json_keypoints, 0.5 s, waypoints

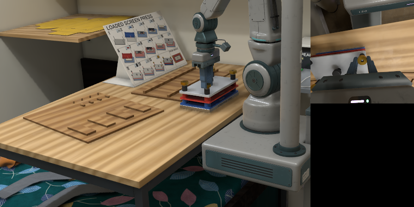R 328 -91 947, 1 0 -100, 5 100 0, 27. Base. Camera -539 1342 1461, 58 -75 -33, -80 -59 -7
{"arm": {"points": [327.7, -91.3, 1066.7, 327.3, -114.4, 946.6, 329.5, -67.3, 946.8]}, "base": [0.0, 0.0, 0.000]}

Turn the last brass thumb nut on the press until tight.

{"arm": {"points": [328.2, -91.3, 1066.7, 326.8, -121.7, 946.6, 330.1, -59.8, 946.9]}}
